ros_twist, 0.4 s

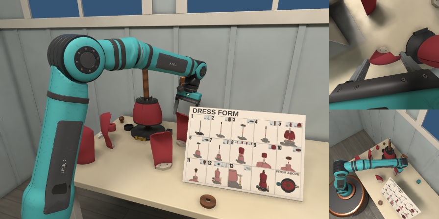R 524 -511 170, -6 23 -97, 55 82 16, 86. Base. Camera -418 -327 582, 92 -9 -37, -10 -99 -2

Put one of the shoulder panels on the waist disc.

twist: {linear: {x: 0.020, y: 0.006, z: 0.092}, angular: {x: 0.00, y: -0.01, z: -0.02}}
gripper: {position: 0.076}
cmd_vel: {linear: {x: 0.000, y: 0.000}, angular: {z: 0.000}}
